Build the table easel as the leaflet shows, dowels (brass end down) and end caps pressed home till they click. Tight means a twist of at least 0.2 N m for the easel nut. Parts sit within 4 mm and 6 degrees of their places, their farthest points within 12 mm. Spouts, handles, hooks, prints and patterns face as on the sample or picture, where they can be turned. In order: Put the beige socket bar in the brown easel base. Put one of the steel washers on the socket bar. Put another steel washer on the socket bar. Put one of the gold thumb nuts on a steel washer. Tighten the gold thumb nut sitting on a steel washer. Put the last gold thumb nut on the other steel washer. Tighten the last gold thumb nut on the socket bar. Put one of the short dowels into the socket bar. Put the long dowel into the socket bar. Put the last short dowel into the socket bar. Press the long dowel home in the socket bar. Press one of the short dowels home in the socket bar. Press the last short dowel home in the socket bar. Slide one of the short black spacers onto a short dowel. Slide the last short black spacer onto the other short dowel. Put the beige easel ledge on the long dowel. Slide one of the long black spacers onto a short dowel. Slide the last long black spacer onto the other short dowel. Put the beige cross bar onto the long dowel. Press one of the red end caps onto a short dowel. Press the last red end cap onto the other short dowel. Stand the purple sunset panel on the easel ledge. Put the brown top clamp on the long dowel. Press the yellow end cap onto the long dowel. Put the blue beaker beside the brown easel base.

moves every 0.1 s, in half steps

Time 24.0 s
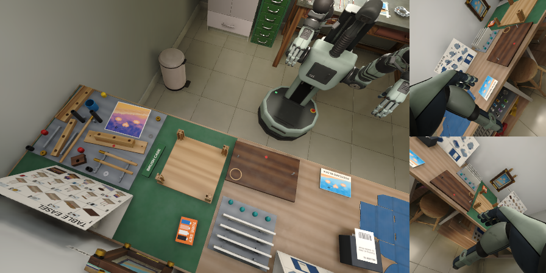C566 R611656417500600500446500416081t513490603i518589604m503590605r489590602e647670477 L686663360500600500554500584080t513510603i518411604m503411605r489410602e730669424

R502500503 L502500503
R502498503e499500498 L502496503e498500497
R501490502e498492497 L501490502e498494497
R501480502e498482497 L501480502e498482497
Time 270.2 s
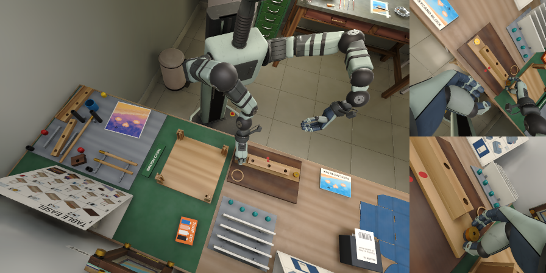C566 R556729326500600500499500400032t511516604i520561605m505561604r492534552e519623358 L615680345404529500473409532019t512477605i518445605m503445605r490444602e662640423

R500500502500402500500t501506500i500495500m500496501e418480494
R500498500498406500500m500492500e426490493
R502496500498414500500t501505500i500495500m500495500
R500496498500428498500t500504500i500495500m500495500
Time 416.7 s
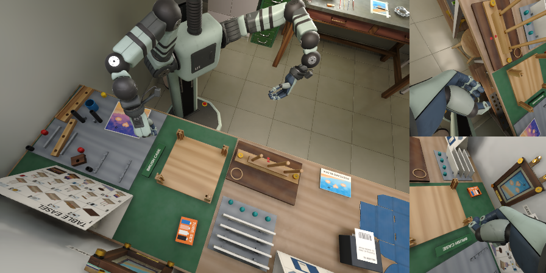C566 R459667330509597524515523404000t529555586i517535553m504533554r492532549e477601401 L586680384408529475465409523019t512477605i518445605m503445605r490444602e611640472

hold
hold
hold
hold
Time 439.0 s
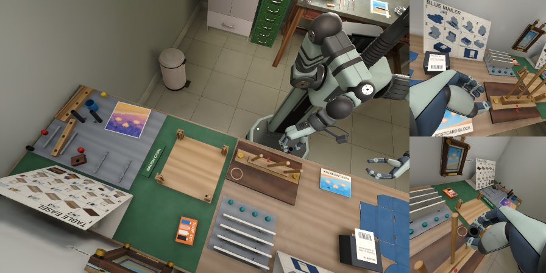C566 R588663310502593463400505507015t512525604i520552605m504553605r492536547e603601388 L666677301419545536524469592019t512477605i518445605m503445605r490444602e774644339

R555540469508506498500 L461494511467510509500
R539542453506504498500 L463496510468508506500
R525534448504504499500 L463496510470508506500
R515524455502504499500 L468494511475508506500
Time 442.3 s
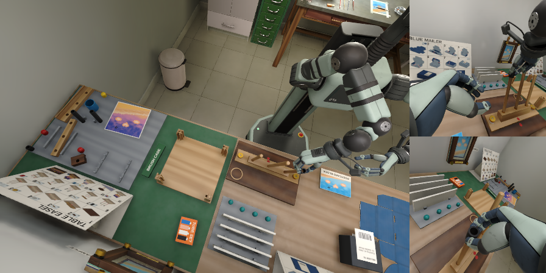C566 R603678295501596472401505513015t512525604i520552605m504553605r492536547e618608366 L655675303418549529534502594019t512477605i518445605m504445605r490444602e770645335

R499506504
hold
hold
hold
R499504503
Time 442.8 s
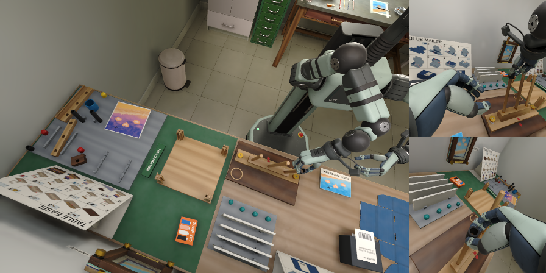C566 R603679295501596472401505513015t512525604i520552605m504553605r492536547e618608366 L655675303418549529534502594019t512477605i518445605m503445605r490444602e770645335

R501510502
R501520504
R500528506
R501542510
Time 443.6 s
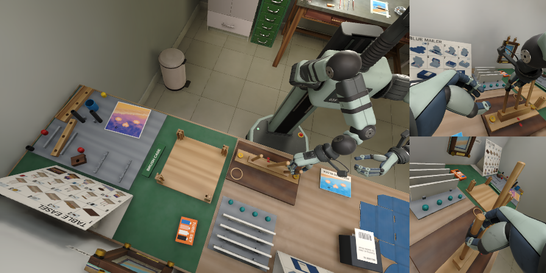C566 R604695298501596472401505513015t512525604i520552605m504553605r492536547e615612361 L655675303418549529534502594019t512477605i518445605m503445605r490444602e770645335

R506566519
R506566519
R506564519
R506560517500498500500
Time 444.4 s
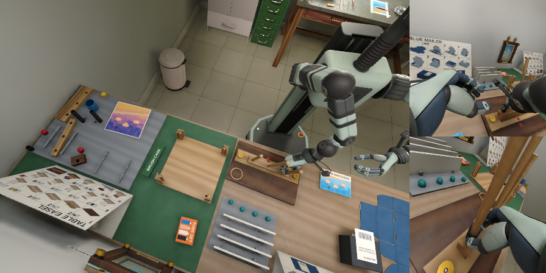C566 R607719304502596472401505512015t512525604i520552605m504553605r492536547e614622351 L655675303418549529534502594019t512477605i518445605m503445605r490444602e770645335

R499508504
R499502503
hold
hold
Rt501506499i500497499m500497499
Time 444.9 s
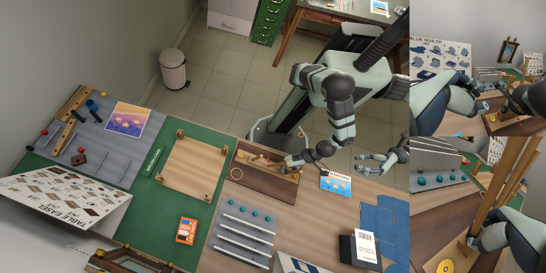C566 R607720305502596472401505512015t512525604i520552605m504553605r492536547e614622350 L655675303418549529534502594019t512477605i518445605m503445605r490444602e770645335

Rt499500500i500499500m500499500
Rt500499500i500501500m500501500
hold
R501500502t500500499i500501500m500501500
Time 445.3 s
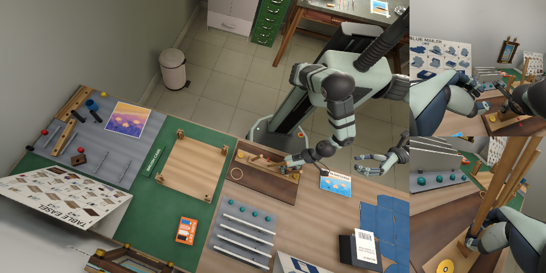C566 R607720305502596472401505512018t512523604i520553605m504554605r492536547e614622350 L655675303418549529534502594019t512477605i518445605m503445605r490444602e770645335

Rt500499500i500502500m500502500
Rt500495500i500506500m500506500
Rt500492500i500508500m500509500r500499504
Rt500494500m501507500
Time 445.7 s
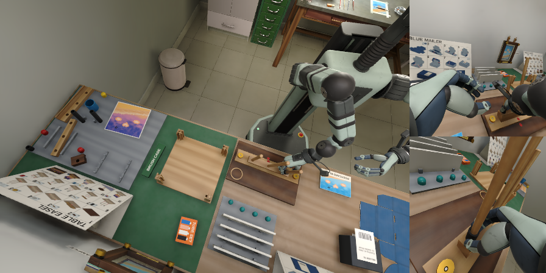C566 R607720304502596472401505512024t512521604i520557605m504557605r492536547e614622350 L655675303418549529534502594019t512477605i518445605m503445605r490444602e770645335

Rr500499504
Rr500499505
Rr500499505
R499496503
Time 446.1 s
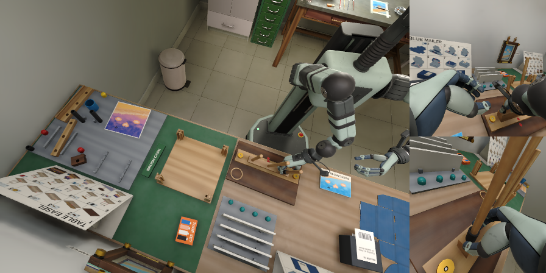C566 R607720304502596472401505512034t512516604i520562605m505563605r492534553e614622350 L655675303418549529534502594019t512477605i518445605m503445605r490444602e770645335

R497490505
R499480509
R500468513
R499460517
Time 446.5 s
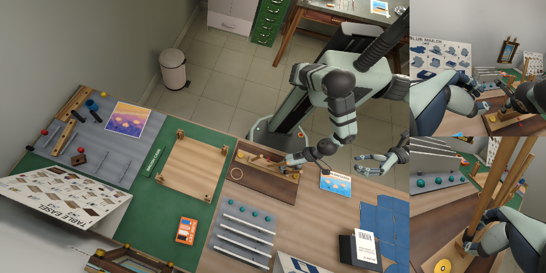C566 R607717306502596472401505512034t512516604i520562605m505563605r492534555e614620353 L655675303418549529534502594019t512477605i518445605m503445605r490444602e770645335

R499460523
R502464531
R505470541
R507474553
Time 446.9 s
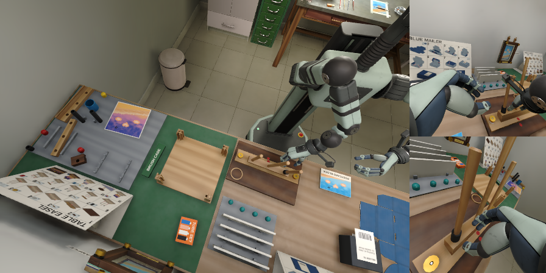C566 R607709312502596471401505512034t512516604i520562605m505563605r492534555e612614359 L655675303418549529534502594019t512477605i518445605m503445605r490444602e770645335

R508474563
R510470570e487474542
R510470575
R509474565
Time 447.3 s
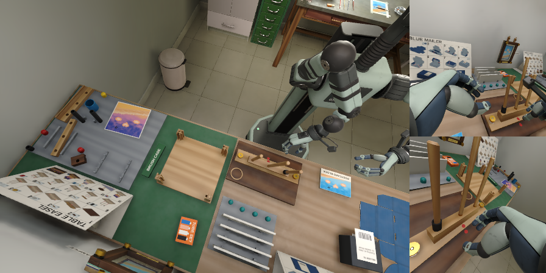C566 R609703326502596471401505512034t512516604i520562605m505563605r492534555e610608369 L655675303418549529534502594019t512477605i518445605m503445605r490444602e770645335

R507482546
R504490526
R502496512
hold
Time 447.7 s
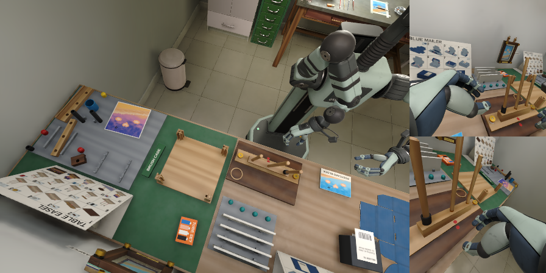C566 R610701332501596472401505512034t512516604i520562605m505563605r492534555e610605374 L655675303418549529534502594019t512477605i518445605m503445605r490444602e770645335

hold
hold
B499499501
B498496503
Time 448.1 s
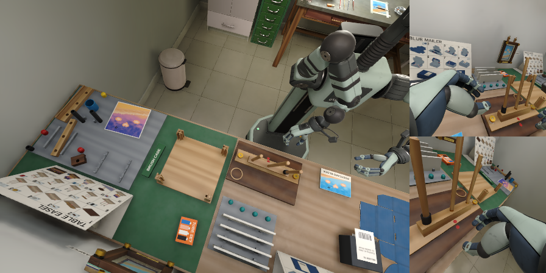C566 R610701332502596472401505512034t512516604i520562605m505563605r492534555e610605374 L655675303418549529534502594019t512477605i518445605m504445605r490444602e770645335

B495490505
B492485508
B490480510
B487475513
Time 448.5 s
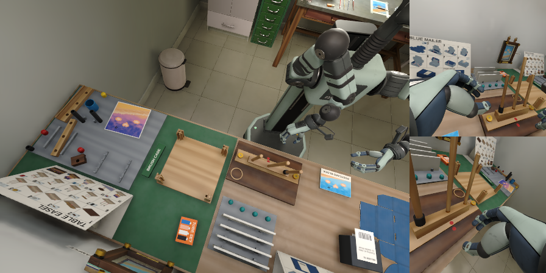C566 R606701335502596472401505510034t512516604i520562605m505563605r492534555e605605376 L652675307417549527532502595019t512477605i518445605m503445605r490444602e767645341

B485470516
B483466519
B481462521
B479458523
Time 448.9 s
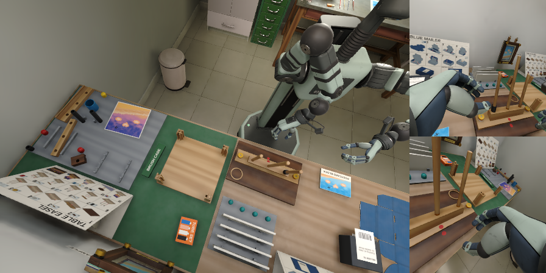C566 R597701340504596472400505504034t512516604i520562605m505563605r492534555e595605381 L644675315416549522526502596019t512477605i518445605m503445605r490444602e758645355

B477453525
B475450527
B473446529
B472444530
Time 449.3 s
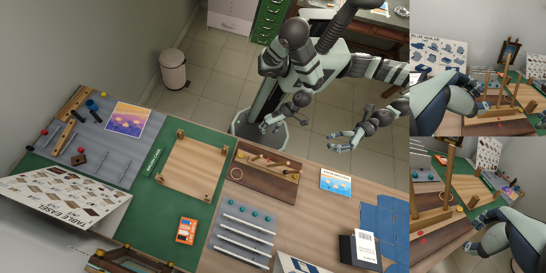C566 R583701348506596472400505496034t512516604i520562605m505563605r492534555e578605388 L632675327414549515518502598019t512477605i518445605m503445605r490444602e743645374

B471441532
B469438534
B468435535
B468434535
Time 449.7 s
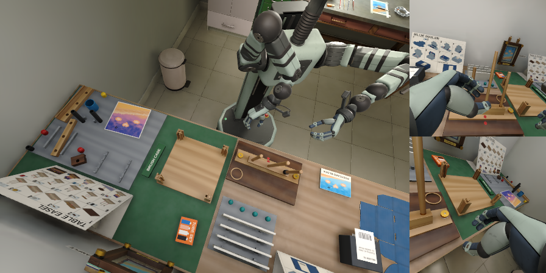C566 R566701355509596473401505486034t512516604i520562605m505563605r492534555e557605394 L617675339413549507509502600019t512477605i518445605m503445605r490444602e722645397

B468433536
B467432537
B467431537
B467431537
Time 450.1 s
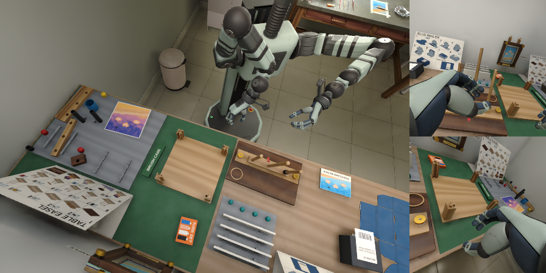C566 R546701361512596474403505475034t512516604i520562605m505563605r492534555e533605399 L598675350413549497498502600019t512477605i518445605m503445605r490444602e697645419

B467432537
B467433537
B467434536
B468435535
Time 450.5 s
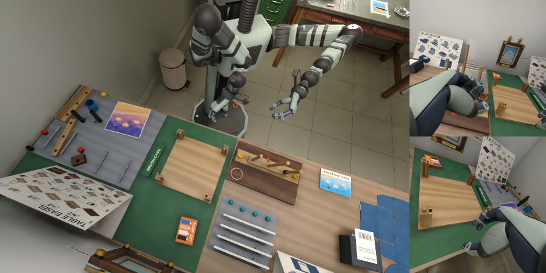C566 R526701364514596476406505465034t512516604i520562605m505563605r492534555e509605401 L579675360414549488487502599019t512477605i518445605m503445605r490444602e670645439

B469436534
B470439533
B471442531
B473444530
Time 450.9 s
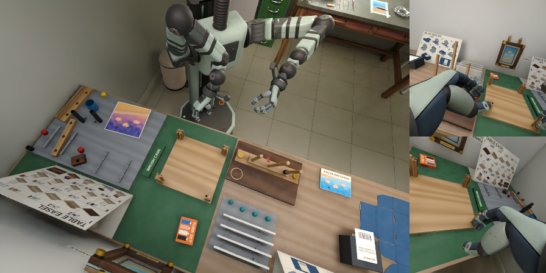C566 R508701366517596477410505456034t512516604i520562605m505563605r492534555e487605401 L561675366415549480477502597019t512477605i518445605m503445605r490444602e643645454

B474447528
B476451527
B477455525
B479459523
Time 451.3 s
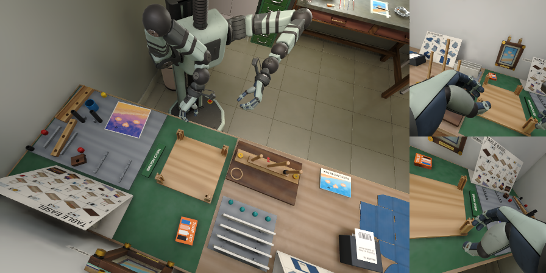C566 R493701366519596479414505449034t512516604i520562605m505563605r492534555e469605398 L546675370417549473470502595019t512477605i518445605m503445605r490444602e621645464

B481463520
B484467517
R500498500 B486473515
B488478512
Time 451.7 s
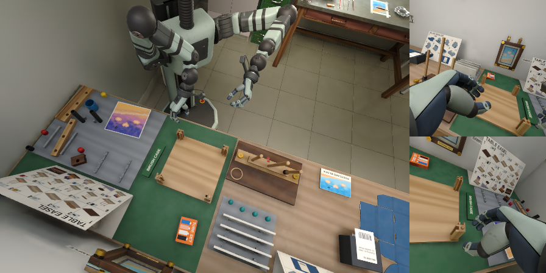C566 R484701365520596480417505445034t512516604i520562605m505563605r492534555e457605396 L536675372419549469465502594019t512477605i518445605m504445605r490444602e605645470

B491482510
B494487507
B496492504
hold
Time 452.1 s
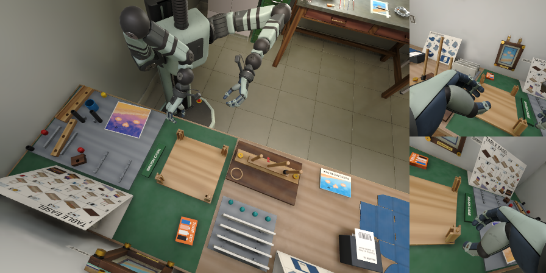C566 R480701364520596480418505444034t512516604i520562605m505563605r492534555e452605395 L533675372419549468464502593019t512477605i518445605m503445605r490444602e599645472

hold
hold
hold
hold
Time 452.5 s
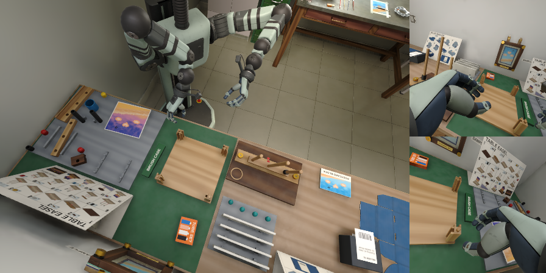C566 R481701364520596480417505444034t512516604i520562605m505563605r492534555e452605395 L533675373419549468464502593019t512477605i518445605m503445605r490444602e599645473

hold
hold
hold
B500500499
B499498491
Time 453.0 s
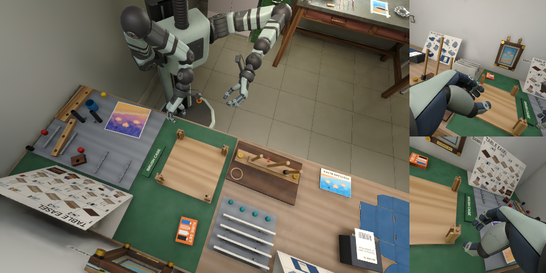C566 R480701364520596480417505444034t512516604i520562605m505563605r492534555e452605395 L533675373419549468464502593019t512477605i518445605m503445605r490444602e599645472

B497496477
B494493461
B492490448
B491488438
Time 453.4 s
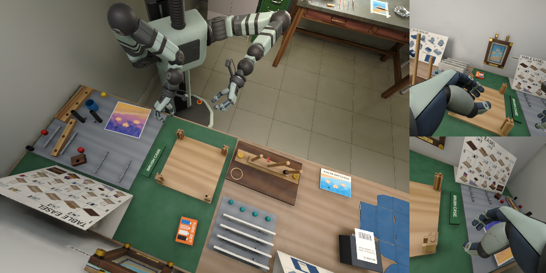C566 R463701365517596478411505454034t512516604i520562605m505563605r492534555e441605399 L516675367416549478476502597019t512477605i518445605m504445605r490444602e595645460

B490487430
B489487426
B489486425
B490487429
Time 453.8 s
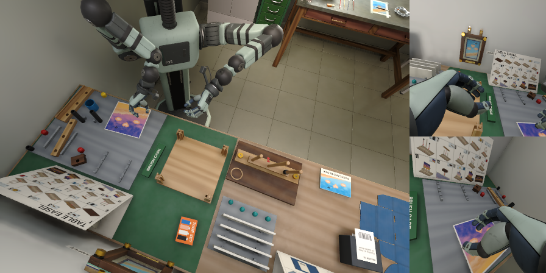C566 R433701371512596474403505475034t512516604i520562605m505563605r492534555e420605409 L485675362413549496497502600019t512477605i518445605m503445605r490444602e583645437

B491488437
B492490447
B494493459
B496496473
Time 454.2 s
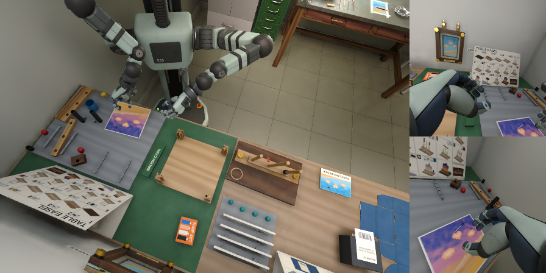C566 R414701379508596473401506489034t512516604i520562605m505563605r492534555e405605419 L464675362414549509512502599019t512477605i518445605m503445605r490444602e570645420

B499498489
hold
hold
hold
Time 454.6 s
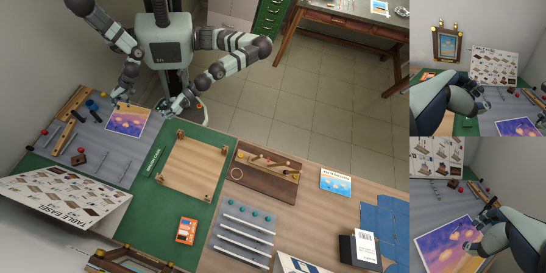C566 R413701379508596473401505490034t512516604i520562605m505563605r492534555e403605420 L464675362413549510512502599019t512477605i518445605m503445605r490444602e568645418

hold
hold
E509499
E533494
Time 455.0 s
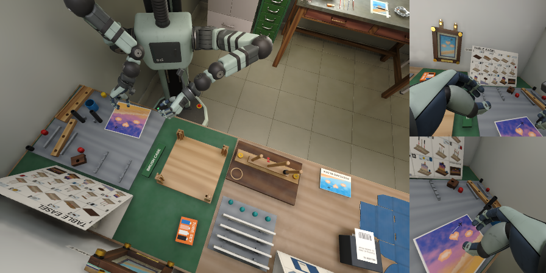C566 R413701380508596473401505490034t512516604i520562605m505563605r492534555e403605420 L463675362413549510512502599019t512477605i518445605m503445605r490444602e569645419

E566487
E594481
E606479
E595481
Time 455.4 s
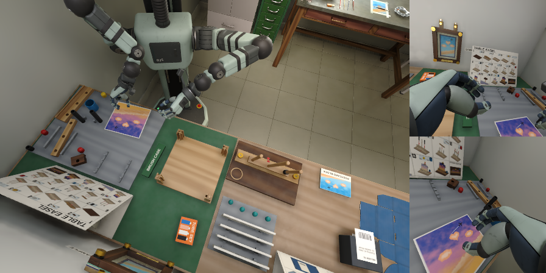C566 R413701380508596473401505490034t512516604i520562605m505563605r492534555e403605420 L463675362413549510512502599019t512477605i518445605m503445605r490444602e569645419

E566487
hold
hold
hold
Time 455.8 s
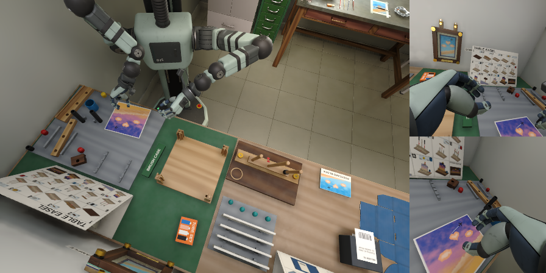C566 R413701380508596473401505490034t512516604i520562605m505563605r492534555e403605420 L463675362413549510512502599019t512477605i518445605m503445605r490444602e569645419

hold
hold
hold
R485502495497502501500
R469506486497506501500
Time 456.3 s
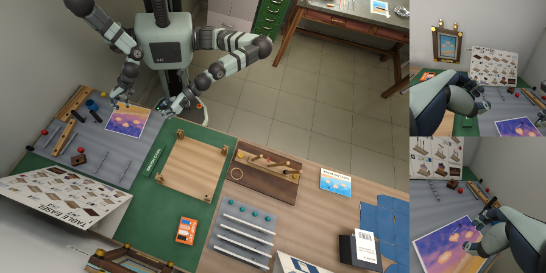C566 R411701379507596472401505491034t512516604i520562605m505563605r492534555e403605420 L463675362413549510512502599019t512477605i518445605m503445605r490444602e568645419

R444510474495512502500
R424514464491516504500
R411516459490520506500
R411516459491520504500
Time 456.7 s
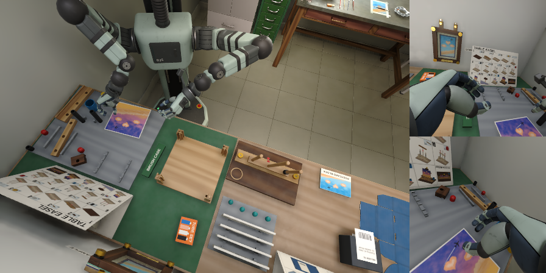C566 R395704370501594466400502503034t512516604i520562605m505563605r492534555e397609415 L463675362413549510512502599019t512477605i518445605m503445605r490444602e569645419

R409516458491520504500
R409516458490520506500e481522475
R408516460490520506500e488522476
R410514461490520506500
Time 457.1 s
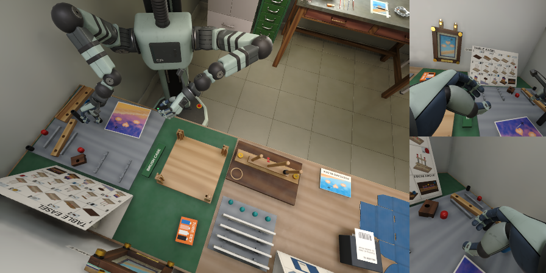C566 R376708361492592461402499518034t512516604i520562605m505563605r492534555e392613411 L463675362413549510512502599019t512477605i518445605m503445605r490444602e569645419

R411516463488522505500
R410518465488522505500
R408518469487522507500
R408518469489522508500
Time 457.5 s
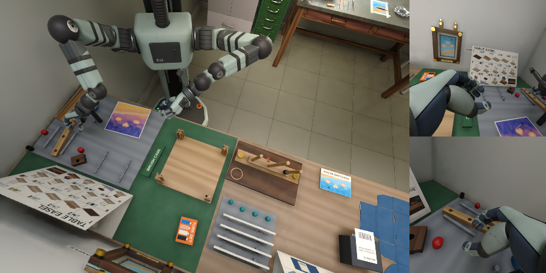C566 R356711353481588456406497533034t512516604i520562605m505563605r492534555e386620405 L463675362414549510512502599019t512477605i518445605m503445605r490444602e569645419

R409518471489522508500
R409520476488524505500
R407520480487524507500
R406520481487524507500
